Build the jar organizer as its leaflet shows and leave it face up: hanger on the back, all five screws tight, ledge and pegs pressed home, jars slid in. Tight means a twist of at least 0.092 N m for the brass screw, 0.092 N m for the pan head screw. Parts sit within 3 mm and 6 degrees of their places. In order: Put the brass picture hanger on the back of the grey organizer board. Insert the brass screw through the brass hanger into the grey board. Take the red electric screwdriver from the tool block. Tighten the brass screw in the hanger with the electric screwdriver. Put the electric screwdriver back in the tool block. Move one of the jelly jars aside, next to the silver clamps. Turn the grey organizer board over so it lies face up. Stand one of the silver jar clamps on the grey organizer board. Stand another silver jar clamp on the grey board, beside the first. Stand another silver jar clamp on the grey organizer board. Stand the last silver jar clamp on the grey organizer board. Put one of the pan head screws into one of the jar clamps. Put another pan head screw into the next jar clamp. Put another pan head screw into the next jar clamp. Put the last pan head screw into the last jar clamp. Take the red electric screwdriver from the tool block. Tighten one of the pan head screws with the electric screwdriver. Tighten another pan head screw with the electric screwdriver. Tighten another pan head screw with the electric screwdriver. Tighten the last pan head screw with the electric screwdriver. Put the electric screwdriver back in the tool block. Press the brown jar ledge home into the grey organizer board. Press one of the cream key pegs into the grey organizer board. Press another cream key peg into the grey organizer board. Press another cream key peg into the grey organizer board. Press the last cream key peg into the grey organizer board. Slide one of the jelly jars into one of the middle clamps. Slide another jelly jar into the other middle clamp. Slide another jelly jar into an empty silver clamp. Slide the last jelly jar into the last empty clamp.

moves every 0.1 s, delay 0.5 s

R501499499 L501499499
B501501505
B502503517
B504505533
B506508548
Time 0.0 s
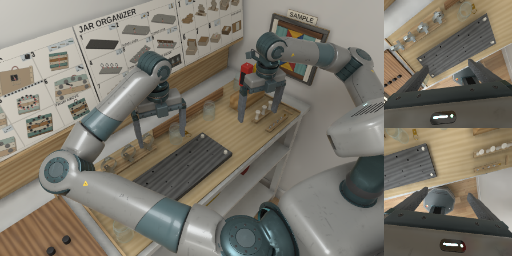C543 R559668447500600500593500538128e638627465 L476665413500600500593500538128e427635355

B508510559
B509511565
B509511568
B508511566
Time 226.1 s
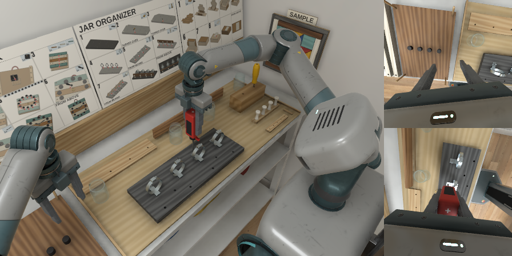C543 R501680440501600501572500430042e578615475 L414679358500600500550500586077e416630276

hold
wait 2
R501502500500500500500
R501498500500498500500
hold
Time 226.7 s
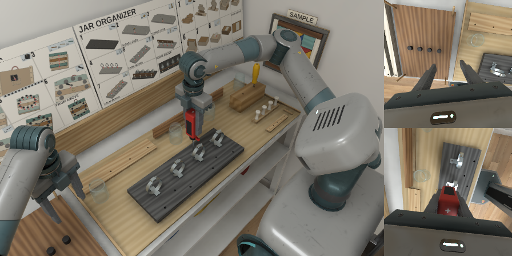C543 R501680440500600501572500430042e578615475 L414679358500600500550500586077e416630276

R502496500
R502490500
R501483499
R497478495e493487494
R491481489e485486491
R480488480500501500500
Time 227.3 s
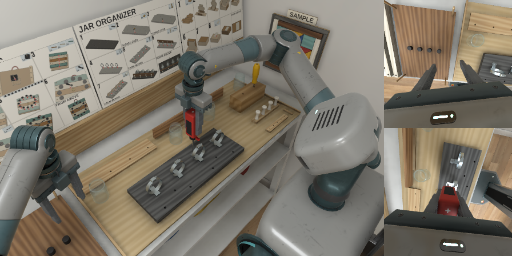C543 R501680440501600500573500432042e578615475 L414679359500600500550500586077e416630276

R470496471500502500500
R465501465
R464502464500502500500
R470501469
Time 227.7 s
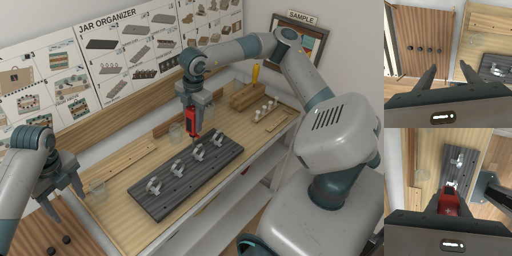C543 R501675439500600500573500432042e578613475 L414679359500600500550500586077e416630275

R478500476500501501500
R489500486
R496499494
hold
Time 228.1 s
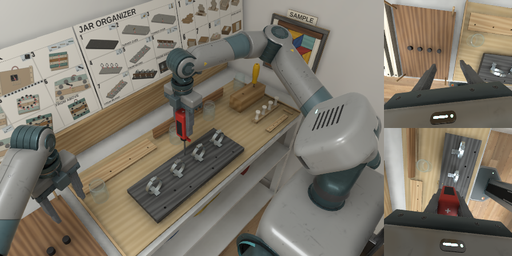C543 R491673430501600501572500430042e566610469 L414679359500600500550500586077e416630275

hold
hold
R501503499
R502507500
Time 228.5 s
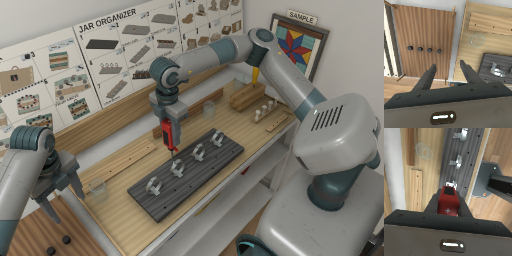C543 R482674421501600501571500429042e555609463 L414679358500600500550500586077e416630276

R502508500
R502506500
R501505500
R501504500e499501500
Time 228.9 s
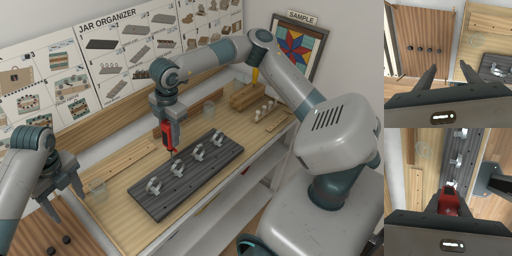C543 R482674420501600501571500429042e555609463 L414679359500600500550500586077e416630276

R502504500
R502505500
hold
hold
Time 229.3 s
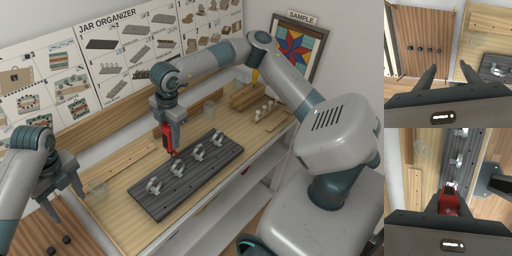C543 R482677420501600501571500430042e554611464 L414679359500600500550500586077e416630275

hold
R501505500
hold
hold
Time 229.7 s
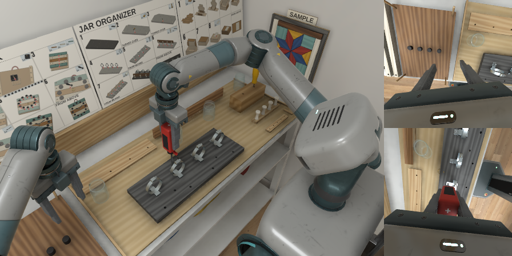C543 R482677420500600501571500430042e554610464 L414679358500600500550500586077e416630276

R502505500
hold
hold
hold
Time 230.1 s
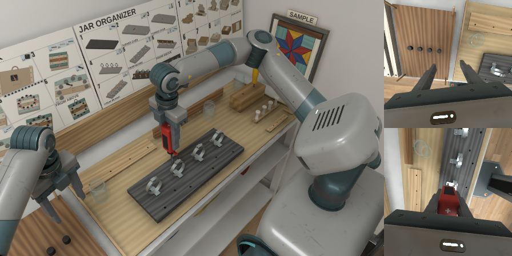C543 R482678420501600501571500430042e554611464 L414679358500600500550500586077e416630276

hold
R501505500
hold
hold
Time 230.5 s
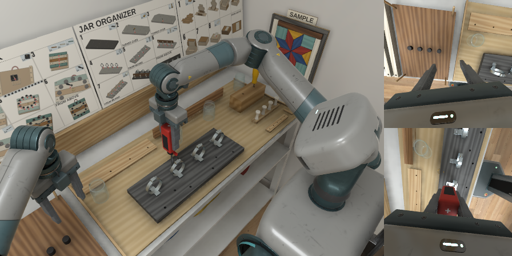C543 R482678420500600501571500430042e554611464 L414679358500600500550500586077e416630276

hold
hold
R502504501
hold
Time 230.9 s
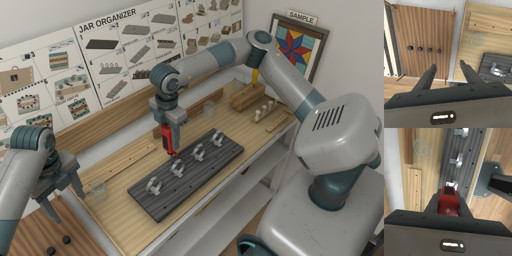C543 R482678420501600501571500430042e554611464 L414679358500600500550500586077e416630276

R502504500
R502504500
hold
R501504500
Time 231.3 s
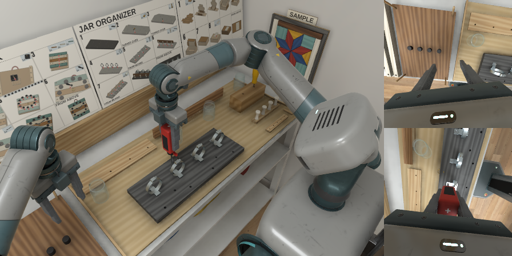C543 R482679420501600501571500430042e554611464 L414679358500600500550500586077e416630276

hold
R501504500
R502504500
hold
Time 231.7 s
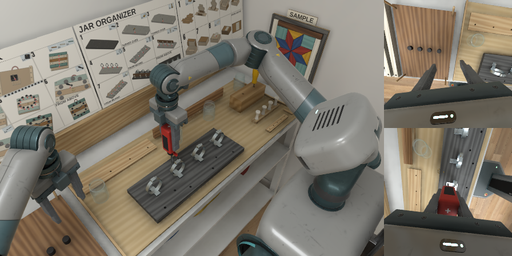C543 R482679420500600501571500430042e554611464 L414679358500600500550500586077e416630276

R502504500
hold
R501504500
hold
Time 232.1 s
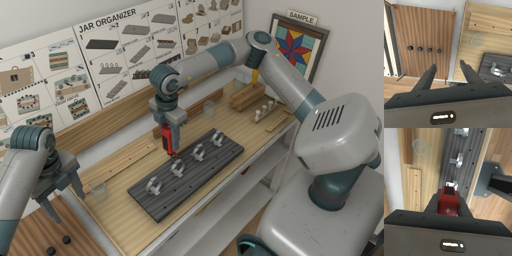C543 R482679420501600501571500430042e554611464 L414679358500600500550500586077e416630276

R502505500
hold
hold
hold
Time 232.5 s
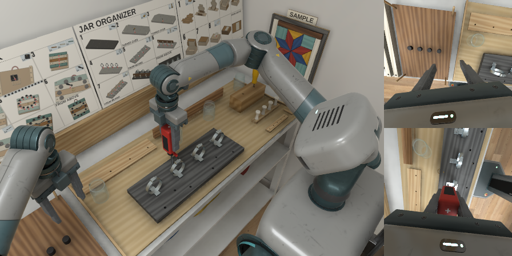C543 R482679420500600501571500430042e554612464 L414679358500600500550500586077e416630276

R501505501500501500500
hold
hold
hold
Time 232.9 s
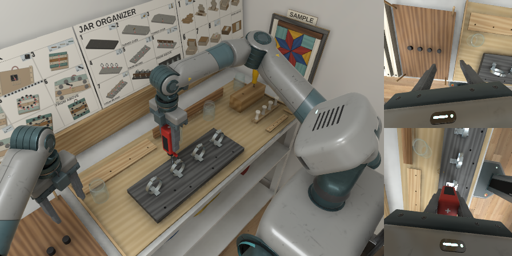C543 R482680420500600501571500430042e554612464 L414679358500600500550500586077e416630276

R502506500
hold
hold
hold
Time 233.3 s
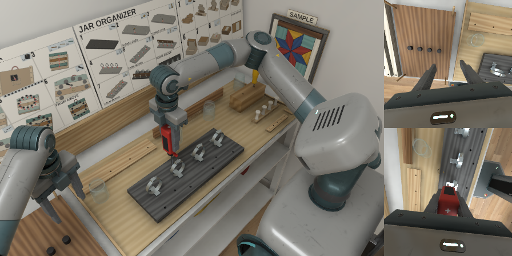C543 R482680420501600501572500430042e554612464 L414679358500600500550500586077e416630276

hold
R501502501500500500500
R501498500500498500500
hold
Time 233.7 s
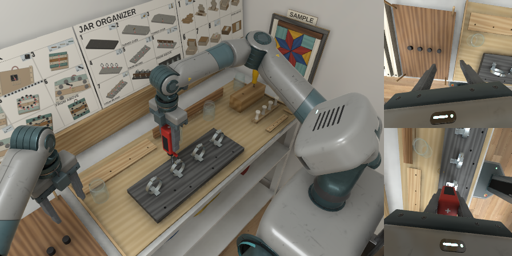C543 R482680420501600501572500431042e554612464 L414679358500600500550500586077e416630276

R502496500
R502490500
R501483499
R497478495
R492481489
R481488480500501500500
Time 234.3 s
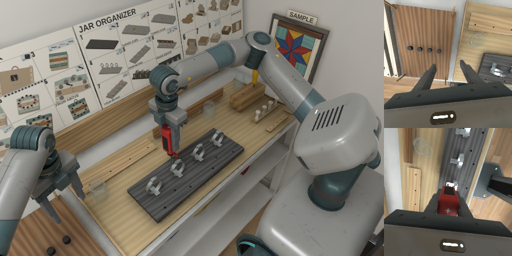C543 R482680420501600501573500432042e554612464 L414679359500600500550500586077e416630276

R471496471500502500500
R465501465
R465502464500502501500
R470501469
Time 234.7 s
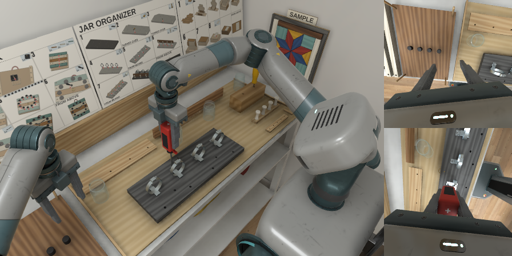C543 R481675420501600501573500432042e554610463 L414679359500600500550500586077e416630275

R478500477
R488499487500501501500
hold
hold
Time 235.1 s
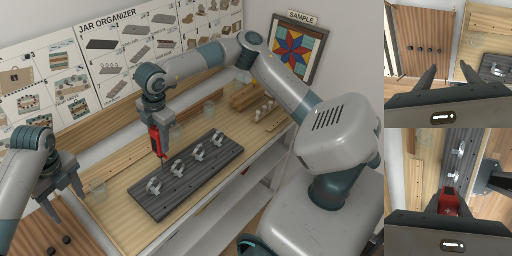C543 R472673411501600501572499430042e543608455 L414679358500600500550500586077e416630275

hold
hold
R501503499e499501499
R501507499
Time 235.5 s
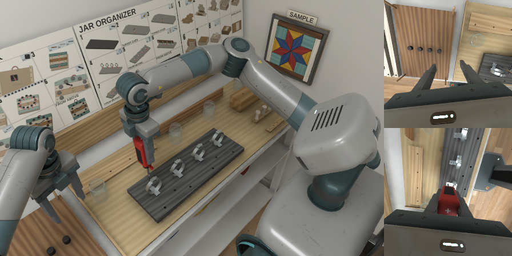C543 R463674401501600501571500429042e534609447 L414679358500600500550500586077e416630276

R501509500
R502507500
R502505500
R502503500
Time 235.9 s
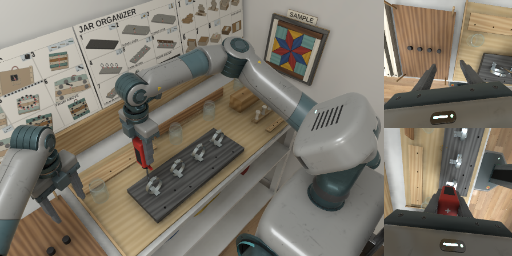C543 R462674401500600501570500429042e534609447 L414679359500600500550500586077e416630276

R502504500
R501505500
hold
hold
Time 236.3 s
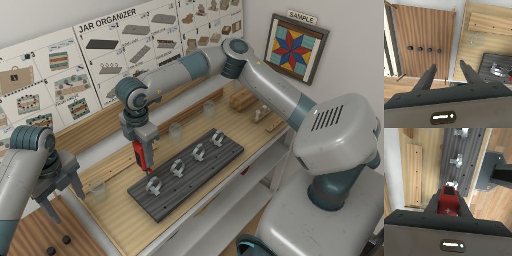C543 R462677401501600501570500429042e534610447 L414679358500600500550500586077e416630276

R502505500
R502505500
R502505500
hold
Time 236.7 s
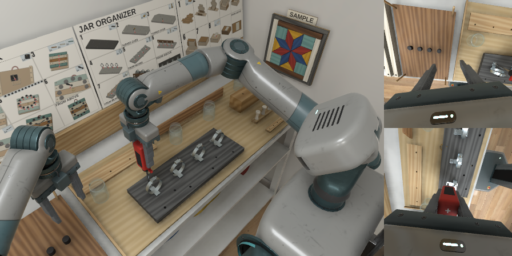C543 R462677401500600501570500429042e534610447 L414679358500600500550500586077e416630276

R501505500
hold
R502505500
R502505500
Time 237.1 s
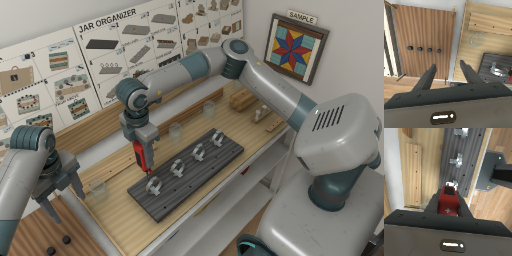C543 R462678401500600501570500429042e533610447 L414679358500600500550500586077e416630276

hold
hold
R501505500
hold
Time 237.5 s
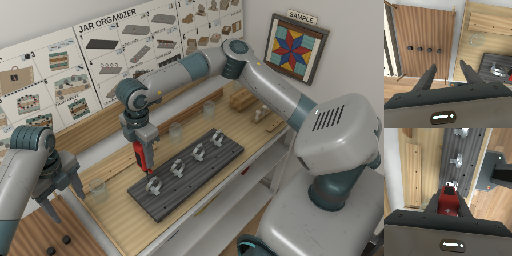C543 R462678401501600501570500429042e533610447 L414679358500600500550500586077e416630276

hold
R502505500
hold
hold
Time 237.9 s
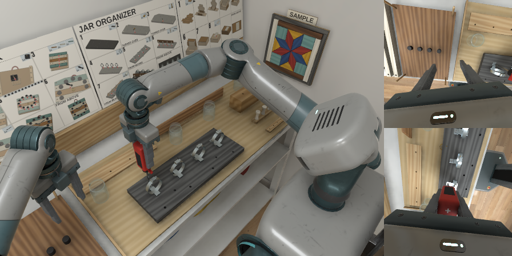C543 R462678401500600501570500429042e533610447 L414679358500600500550500586077e416630276

hold
hold
R501504500
hold
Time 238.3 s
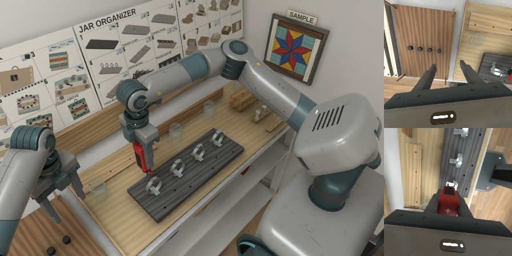C543 R462679401501600501570500429042e533611447 L414679358500600500550500586077e416630276

R502505500
hold
hold
hold
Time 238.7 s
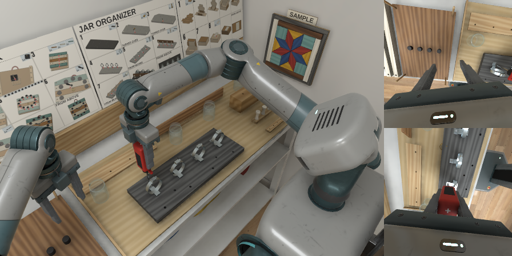C543 R462679401500600501570500429042e533611447 L414679358500600500550500586077e416630276

hold
R501504500
hold
R502505500
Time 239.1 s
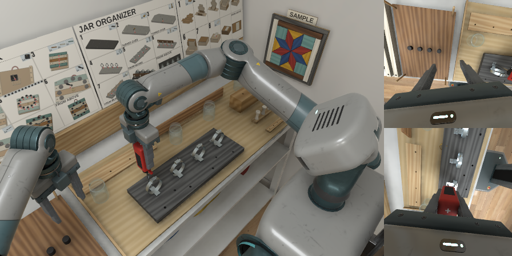C543 R462679401500600501570500429042e533611447 L414679358500600500550500586077e416630276

R502504500
hold
hold
hold
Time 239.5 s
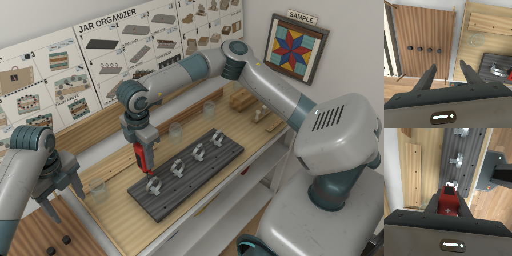C543 R462679401500600501570500429042e533611447 L414679358500600500550500586077e416630276

R501505500
hold
hold
R502506500
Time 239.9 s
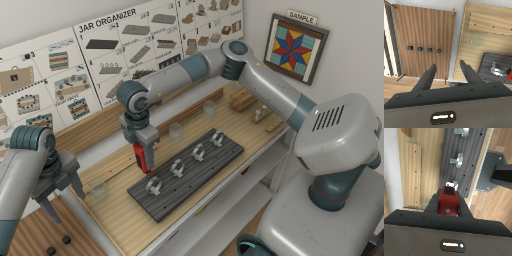C543 R462680401500600501571500429042e533611447 L414679358500600500550500586077e416630276

hold
hold
hold
hold
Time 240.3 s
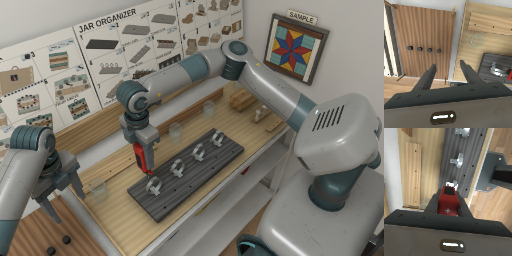C543 R462680401501600501572500430042e533611447 L414679358500600500550500586077e416630276

hold
R501502500500499500500
R501499500500498500500
R501498500500498500500
R502496500
R502490500
R502482500
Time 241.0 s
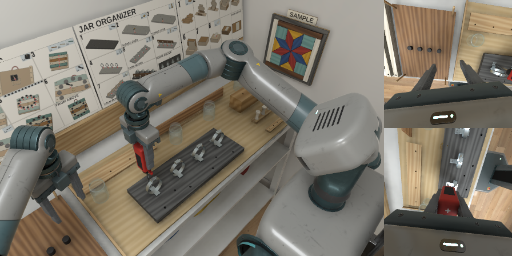C543 R462680401500600501572500430042e533611447 L414679358500600500550500586077e416630276

R502472500
R503466501
R508461509
R516460519
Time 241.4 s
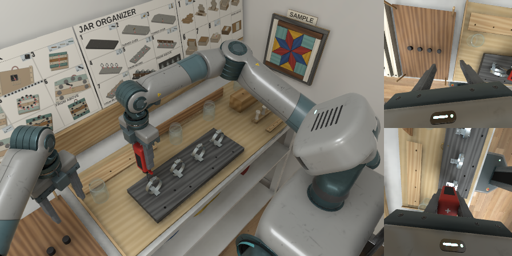C543 R462680401501600501573500432042e533611447 L414679359500600500550500586077e416630276

R528471532
R537485543
R542495549e543502534
R542498551e545504533
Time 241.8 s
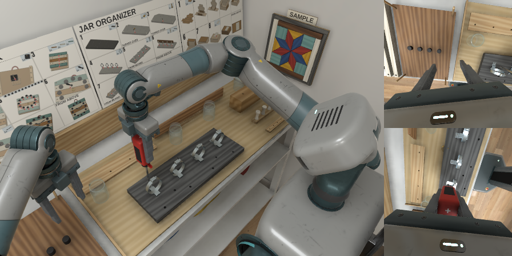C543 R462670401500600501573500432042e534607446 L414679358500600500550500586077e416630276

R542498550500501499500e546505530
R542498549e546507528
R542499550e547509526
R542499550500501500500e547509523
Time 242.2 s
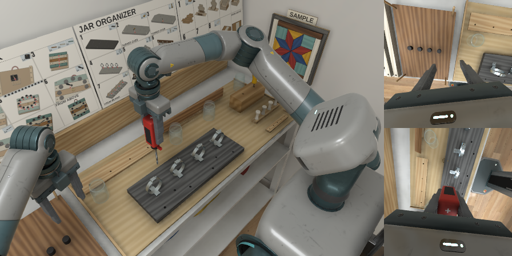C543 R472661413500600501573501432042e544603453 L414679358500600500550500586077e416630276

R542499551e547511521
R542498550e546510518
R542498550e545510515
R542498550e545511513
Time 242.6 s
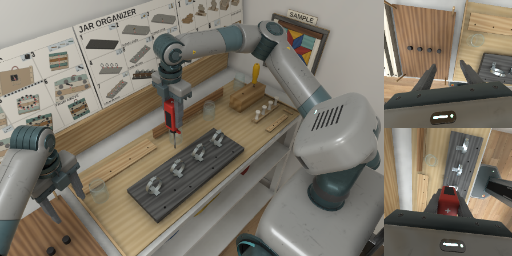C543 R486661432500600501573500431042e561604465 L414679358500600500550500586077e416630275

R542498550500501499500e542510510
R542498550
R542499550
R542499550501501500500
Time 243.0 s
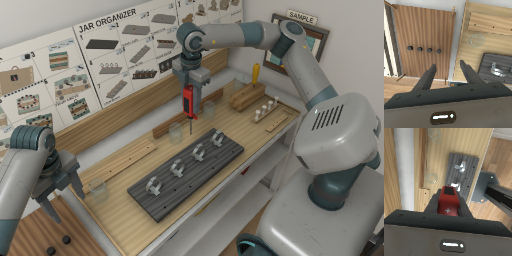C543 R501661451500600500572500431042e579607473 L414679359500600500550500586077e416630275

R541498549
R541498550e531509502
R541498549e530506500
R541498550
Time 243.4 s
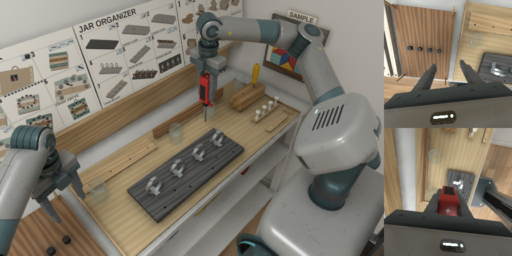C543 R515661470500600500571500430042e596611478 L414679359500600500550500586077e416630275

R542498550501501500500
R541498550
R541498550
R541498549
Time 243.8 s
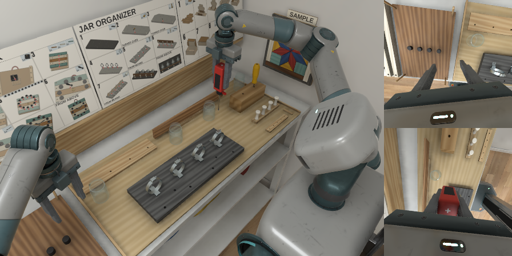C543 R530661488500600500571500430042e610615479 L414679359500600500550500586077e416630275

R540499548501501499500
R538501545
R527508533e503503500
R516515518e502504501
